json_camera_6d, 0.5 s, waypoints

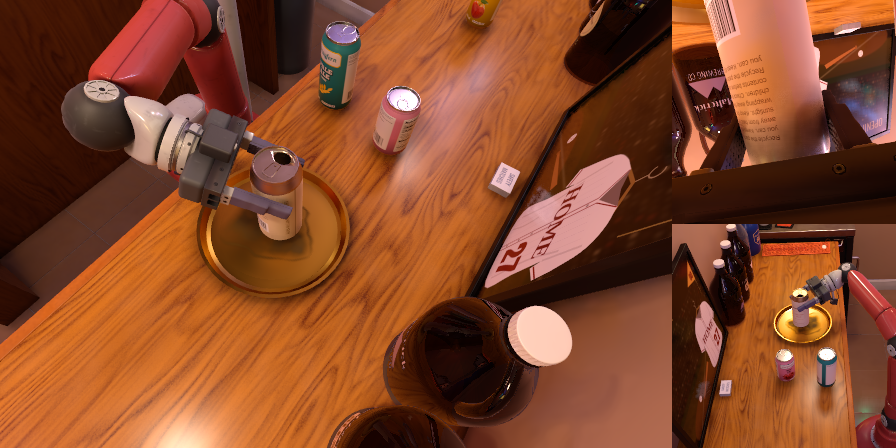R -63 -50 484, 90 32 28, 17 -87 47, 65. Camera 1434, 9 -46 -88
{"arm": {"position": [-0.063, -0.050, 0.484], "rotation": [-0.392, 0.375, 0.840, 0.168, -0.868, 0.467], "gripper": 0.065}}

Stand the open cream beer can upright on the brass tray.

{"arm": {"position": [-0.065, -0.043, 0.495], "rotation": [-0.397, 0.373, 0.839, 0.173, -0.867, 0.468], "gripper": 0.061}}
